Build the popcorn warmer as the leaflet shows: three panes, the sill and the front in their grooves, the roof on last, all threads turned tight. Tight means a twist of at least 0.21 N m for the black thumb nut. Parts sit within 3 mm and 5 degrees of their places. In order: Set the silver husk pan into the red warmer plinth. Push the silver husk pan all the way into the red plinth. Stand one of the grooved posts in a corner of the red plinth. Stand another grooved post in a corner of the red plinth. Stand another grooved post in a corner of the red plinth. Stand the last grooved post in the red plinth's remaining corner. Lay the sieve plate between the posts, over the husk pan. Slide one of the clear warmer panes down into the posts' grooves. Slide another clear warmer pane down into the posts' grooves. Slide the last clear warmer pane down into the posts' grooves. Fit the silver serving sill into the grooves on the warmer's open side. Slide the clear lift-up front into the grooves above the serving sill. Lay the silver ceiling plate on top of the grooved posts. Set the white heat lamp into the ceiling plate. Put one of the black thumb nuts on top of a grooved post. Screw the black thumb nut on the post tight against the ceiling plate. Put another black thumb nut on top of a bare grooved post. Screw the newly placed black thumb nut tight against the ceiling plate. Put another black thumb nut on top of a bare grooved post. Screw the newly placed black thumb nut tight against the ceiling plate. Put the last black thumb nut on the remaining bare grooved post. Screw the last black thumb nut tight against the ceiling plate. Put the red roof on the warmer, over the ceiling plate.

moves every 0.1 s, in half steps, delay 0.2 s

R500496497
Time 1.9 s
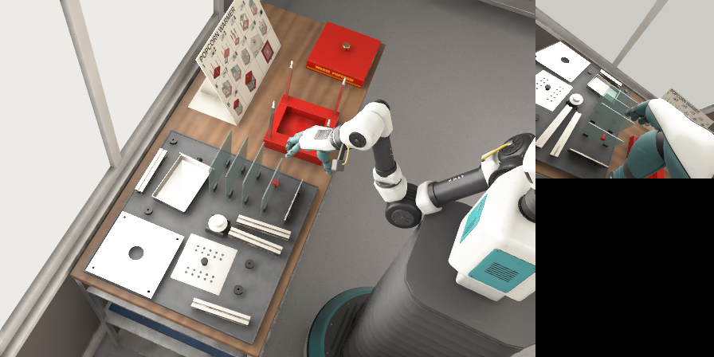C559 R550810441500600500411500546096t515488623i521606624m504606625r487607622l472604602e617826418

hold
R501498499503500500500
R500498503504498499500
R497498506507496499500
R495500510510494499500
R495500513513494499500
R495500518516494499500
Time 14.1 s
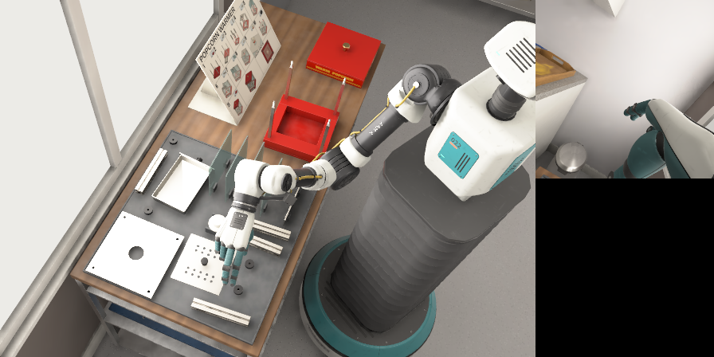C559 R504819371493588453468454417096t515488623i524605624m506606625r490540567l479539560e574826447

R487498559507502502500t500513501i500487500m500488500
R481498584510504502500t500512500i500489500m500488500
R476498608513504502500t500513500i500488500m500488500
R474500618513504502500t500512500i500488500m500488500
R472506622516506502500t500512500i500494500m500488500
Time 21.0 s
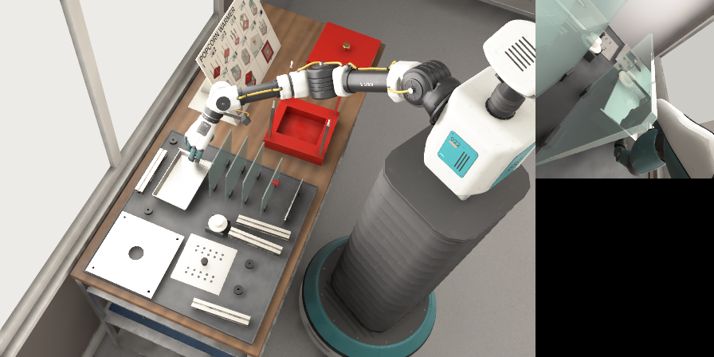C559 R474880492480598500456491411016t514533623i523564625m507564626r490540559l479540553e568808513

R503490497
Rt505528488r500501499l500501499
hold
hold
Rm498481491r499501499
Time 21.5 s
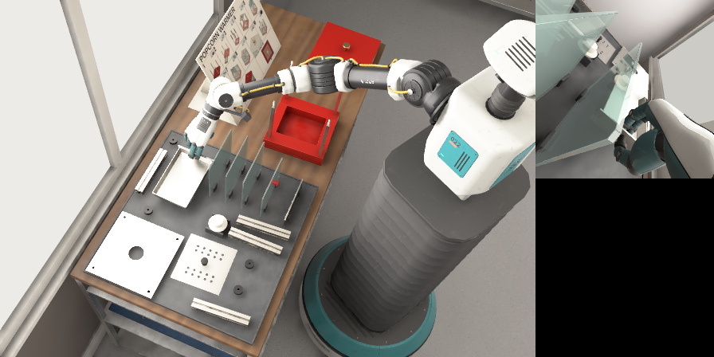C559 R474877492480598499456490411016t515533623i523564626m507564626r490541557l478542551e568807515

hold
R504494496
hold
hold
hold
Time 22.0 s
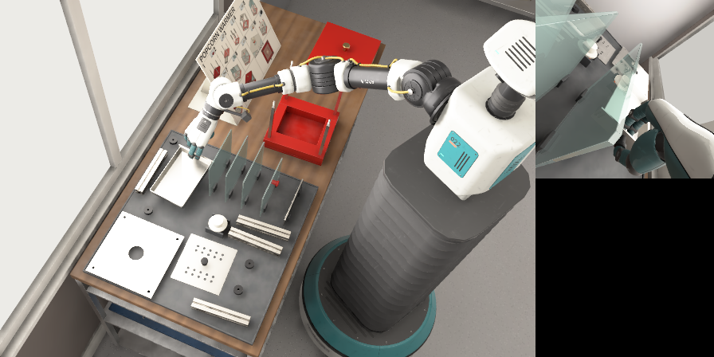C559 R474877491480598499456490411016t515533624i523564626m505564626r490542556l478542551e568807515

R503484500
R503472500
R504452499
R504436499
R503418497499500501500
R503410497
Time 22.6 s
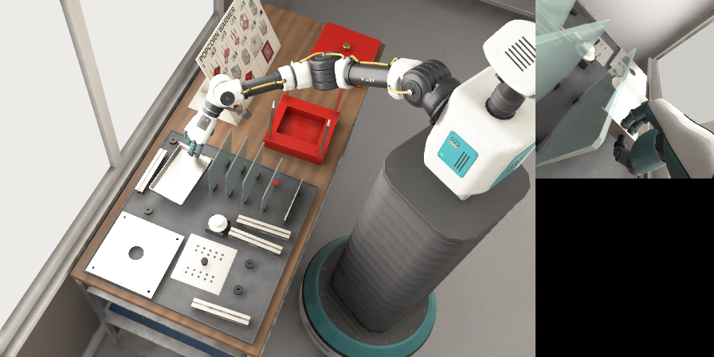C559 R474871491480598499456490411016t515533624i523564626m505564626r490542556l478542551e569802520

R504406499
R500404500
R494404503
R486408505
R470412512
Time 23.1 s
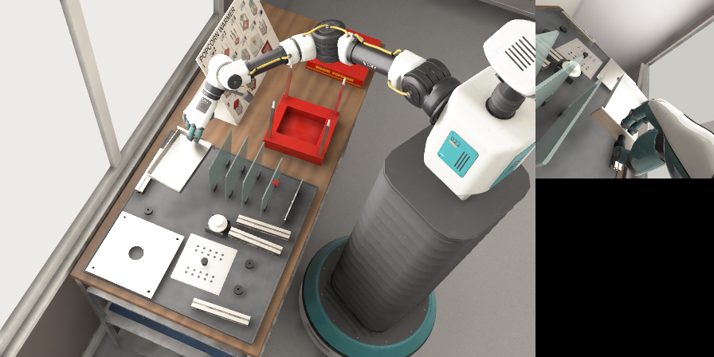C559 R474848492480598499456490411016t516533624i523564626m505564626r490542556l478542551e568780530

R458416517
R456428520t503528489r500501500
R456436520
R461446514
R474458508
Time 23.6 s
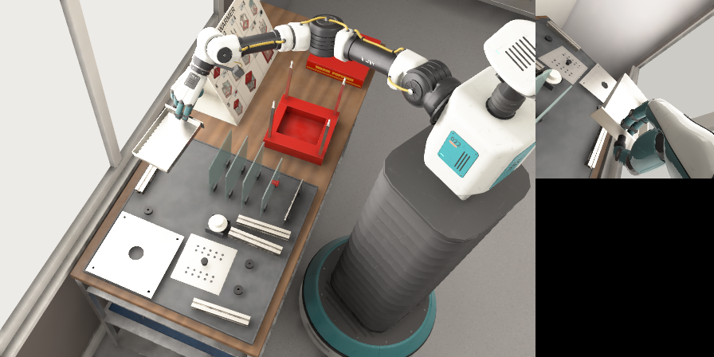C559 R464828496480598499456490411016t516533624i523564626m505563626r490542556l478542551e561784522

R487472504
R496484501
R501492501
hold
hold
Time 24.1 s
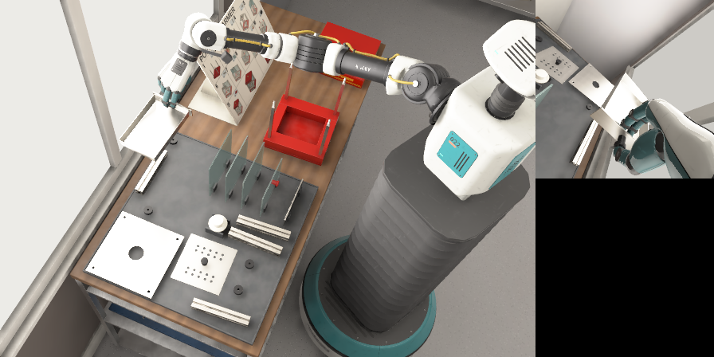C559 R458821498480598499456490411016t515532624i523564626m505563626r490543556l478542551e555786514

hold
hold
B499501498
B495505489
B490511475
B484518461
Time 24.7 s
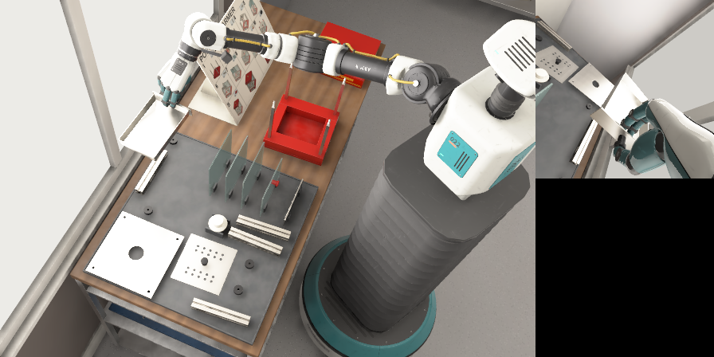C559 R458821499480598499455490411016t515532624i523564626m505563626r490543556l478542551e557786515

B479523449
R517488498 B476528440
Rt502527489m500482490 B473532432
B471534428
B472533428
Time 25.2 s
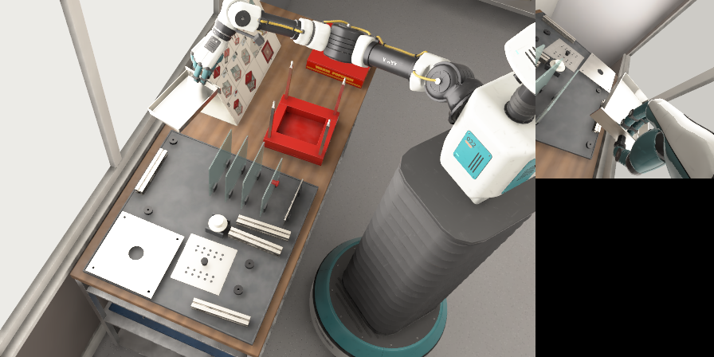C559 R489821529480598503440490421016t515532624i523564626m505563626r490543556l478542551e593785528

B473533430
B475529437
B478525446
B483520456
B488514469
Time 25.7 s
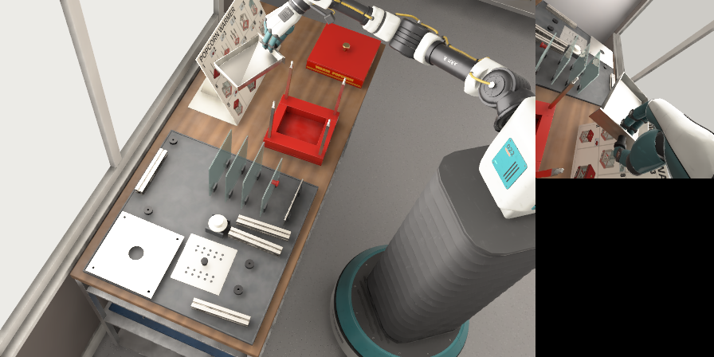C559 R540820559481598508422490438016t515532624i523563626m506563626r490543556l478542551e637786532

B493507484
hold
hold
hold
hold
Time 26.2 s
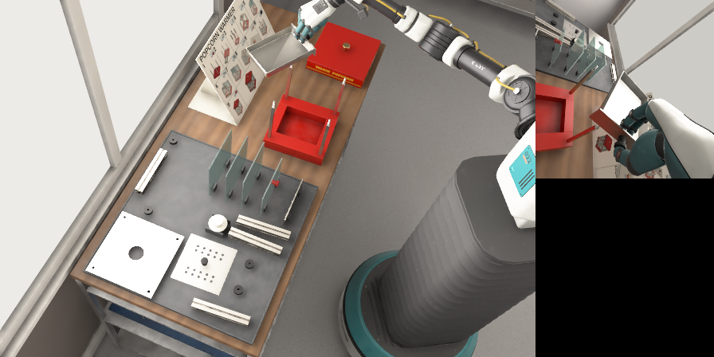C559 R557821566482598509417490445016t515532624i523563626m506563626r490543556l478542551e648786531

hold
hold
hold
hold
hold
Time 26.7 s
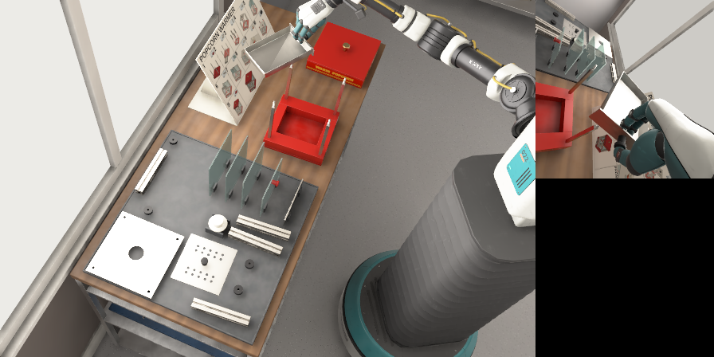C559 R556821566482598509417490445016t515532624i523563626m506563626r490543556l478542551e648786532

hold
R500498489499504501500
R499502479499512501500
R494508467500520500500
R490512454500528500500
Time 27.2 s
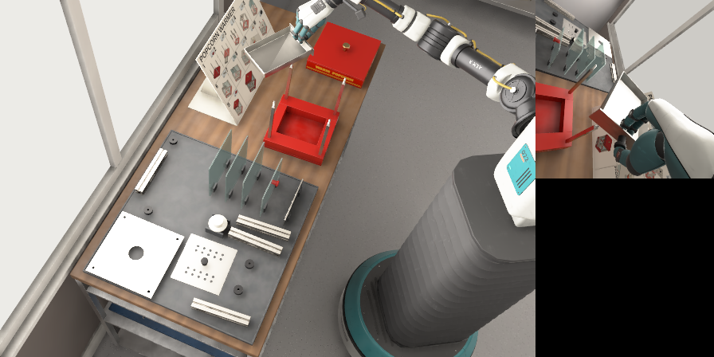C559 R555822565482598509416490446016t515532624i523563626m506563626r490543556l478542551e650786533

R488518440499536501500
R488518432501540501500
R494514426503542503500
R501510422504542502500
R514506424506540503500t504527490m499481490
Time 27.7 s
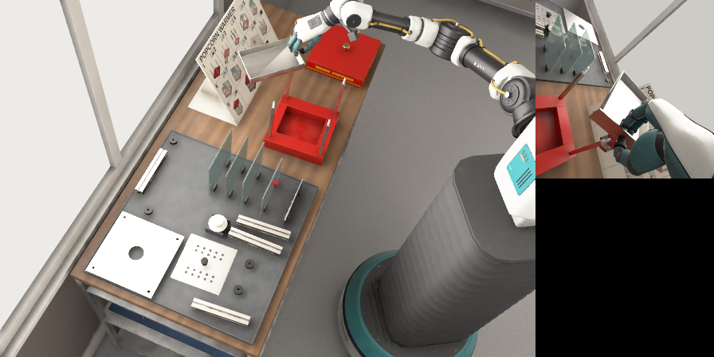C559 R553827552487598515404491473016t515532624i523563626m506563626r490543556l478542551e660791535

R523506429508540503500
R539512433508536503500
R551518438507532504500
R565524441508528506500
R572528446508526506500
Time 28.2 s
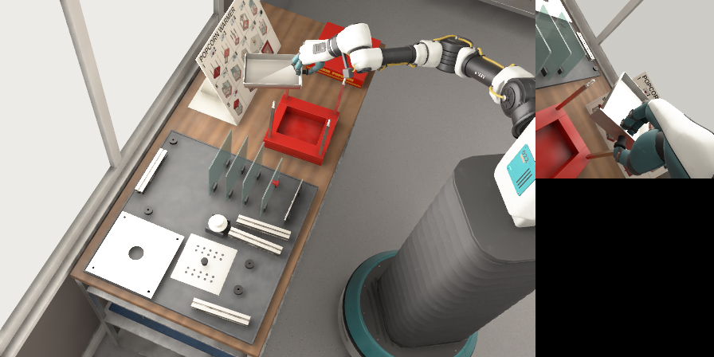C559 R559830534492596525401490507016t515532624i523563625m505563625r490543556l478542551e667801531

R577532447507524504500
R576534450507522504500
R575536454506518503500
R573540458503514503500
R572544465
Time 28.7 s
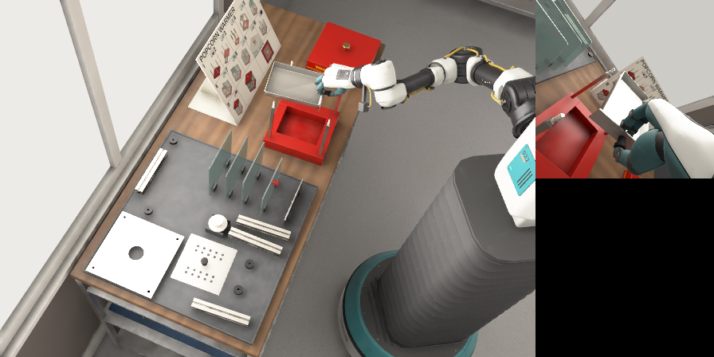C559 R578839521493594533405484527016t515532624i523563625m505563625r490543556l478542551e680812526

R570548470499504501500
R570548472496500501500
R569548471494500503500
R569548471
R569548471497500503500
